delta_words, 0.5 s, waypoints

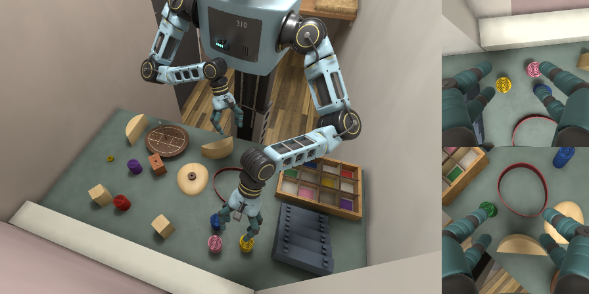R 14 655 552, 21 87 -45, -91 0 -42, 64, tips 19 -40 131, 19 40 131, -19 40 131, -19 -40 131. L 29 654 167, -22 86 -46, -90 0 43, 54, tips 19 35 131, 19 -35 131, -19 -35 131, -19 35 131. Base. Camera 1769, -2 82 57, 100 3 0

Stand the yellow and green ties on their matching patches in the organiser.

R left 1 near 1 tipaway 0 open 1t500500500i500500500m500500500r500500500 L left 1 down 1 near 1 tipaway 0 open 1t500501500i500499500m500499500r500500499 B465577460
